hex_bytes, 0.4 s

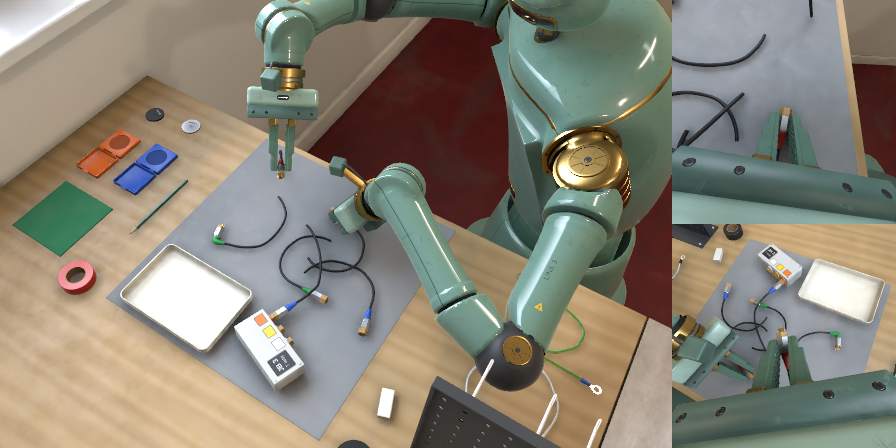R -90 721 664, -5 76 -65, -99 -10 -4, 12. L 8 869 675, -42 80 42, 71 0 70, 13. Camera 885, 0 80 60, 100 0 0

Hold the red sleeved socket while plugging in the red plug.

7557D77A8825800700FF59727E868E79F7F3815FEE
